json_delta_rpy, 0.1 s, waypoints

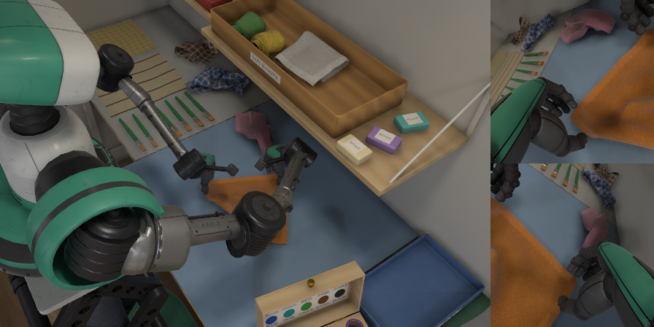R 550 22 52, 0 -1 -100, 22 97 -1, 40, tips 15 20 124, 21 74 125, 4 74 126, -13 75 122, -27 77 110. L 375 108 48, 0 0 -100, -67 -75 0, 41, tips 15 -19 124, 21 -75 126, 4 -75 125, -12 -76 122, -28 -77 109. Base. Camera -26 -653 1092, 38 55 -75, 83 -56 1

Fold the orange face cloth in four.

{"right": {"position": {"x": 0.5, "y": -0.1, "z": -0.5}, "rotation": {"roll": 0.2, "pitch": 0.1, "yaw": -0.3}, "grip": 0.42, "thumb": {"thumb_x": 0.4, "thumb_y": 1.4, "thumb_z": 0.0}, "index": {"index_x": -0.1, "index_y": -0.8, "index_z": 0.0}, "middle": {"middle_x": 0.0, "middle_y": -0.4, "middle_z": -0.1}, "ring": {"ring_x": 0.1, "ring_y": -1.3, "ring_z": 0.0}, "little": {"little_x": -0.1, "little_y": 0.2, "little_z": 0.0}}, "left": {"position": {"x": 1.1, "y": 0.7, "z": -1.0}, "rotation": {"roll": 0.0, "pitch": 0.0, "yaw": 0.4}, "thumb": {"thumb_x": -0.1, "thumb_y": -0.2, "thumb_z": 0.0}, "index": {"index_x": 0.0, "index_y": -0.3, "index_z": 0.0}, "middle": {"middle_x": 0.0, "middle_y": 0.1, "middle_z": 0.0}, "ring": {"ring_x": 0.0, "ring_y": -0.3, "ring_z": 0.0}, "little": {"little_x": 0.1, "little_y": -0.7, "little_z": 0.0}}}
